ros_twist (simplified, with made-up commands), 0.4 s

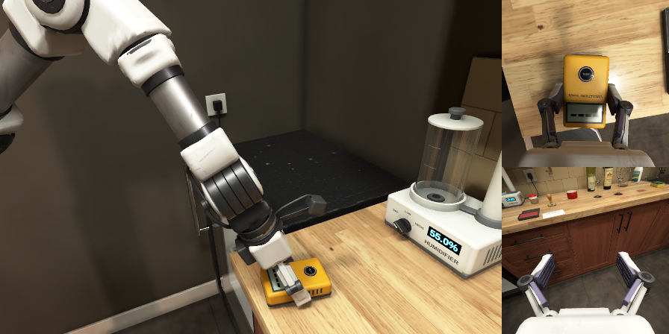R 571 -306 1006, 86 45 -24, 46 -89 -4, 96. L 658 335 935, 34 23 -91, 54 -84 -1, 65. Camera 755 -28 1338, -37 82 -44, 92 38 -7

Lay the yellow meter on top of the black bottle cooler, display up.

right_twist: {linear: {x: -0.001, y: 0.000, z: 0.001}, angular: {x: 0.00, y: 0.00, z: 0.00}}
right_gripper: {position: 0.096}
left_twist: {linear: {x: -0.002, y: -0.001, z: 0.107}, angular: {x: 0.00, y: 0.00, z: 0.00}}
left_gripper: {position: 0.056}
